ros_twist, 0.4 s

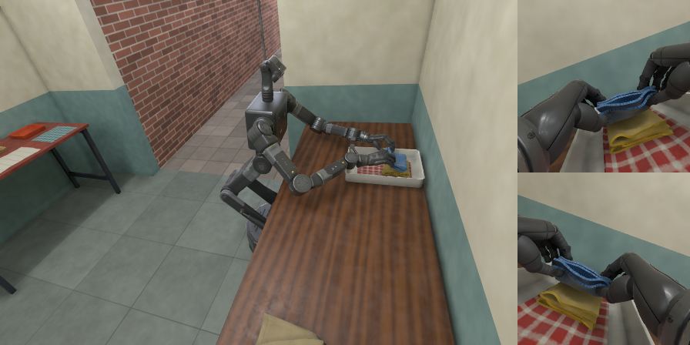R 668 -52 90, 65 40 -65, 71 -1 70, 7, tips 15 35 125, 21 57 127, 4 57 127, -13 47 122, -28 49 109. L 670 45 89, 65 -40 -65, -71 0 -70, 8, tips 16 -38 123, 21 -61 126, 4 -61 125, -12 -55 122, -27 -57 109. Base. Camera 499 -1392 986, -32 75 -58, 94 30 -13

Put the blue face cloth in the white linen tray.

right_twist: {linear: {x: -0.006, y: 0.000, z: -0.011}, angular: {x: 0.00, y: -0.02, z: 0.00}}
right_gripper: {position: 0.000}
right_thumb: {thumb_x: 0.000, thumb_y: 0.000, thumb_z: 0.000}
right_index: {index_x: 0.000, index_y: 0.000, index_z: 0.000}
right_middle: {middle_x: 0.000, middle_y: 0.000, middle_z: 0.000}
right_ring: {ring_x: 0.000, ring_y: 0.000, ring_z: 0.000}
right_little: {little_x: 0.000, little_y: 0.000, little_z: 0.000}
left_twist: {linear: {x: -0.006, y: -0.001, z: -0.011}, angular: {x: 0.00, y: 0.00, z: 0.00}}
left_gripper: {position: 0.000}
left_thumb: {thumb_x: 0.000, thumb_y: 0.000, thumb_z: 0.000}
left_index: {index_x: 0.000, index_y: 0.000, index_z: 0.000}
left_middle: {middle_x: 0.000, middle_y: 0.000, middle_z: 0.000}
left_ring: {ring_x: 0.000, ring_y: 0.000, ring_z: 0.000}
left_little: {little_x: 0.000, little_y: 0.000, little_z: 0.000}
cmd_vel: {linear: {x: 0.000, y: 0.000}, angular: {z: 0.000}}
